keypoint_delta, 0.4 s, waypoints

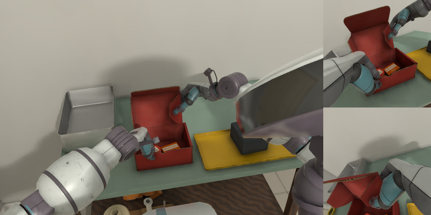R 6 714 962, -81 56 -20, -10 20 97, 27, tips 21 17 154, 24 76 155, 8 54 93. L -95 802 793, 29 95 13, 14 9 -99, 0, tips 22 -46 151, 29 -63 154, 6 -63 152. Base. Camera 883, -4 60 80, 100 7 0

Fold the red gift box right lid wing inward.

R499501501499503515502497486t501513499i501493498m500500497 L500508500501500494499500503t504469485i500523489m500508496
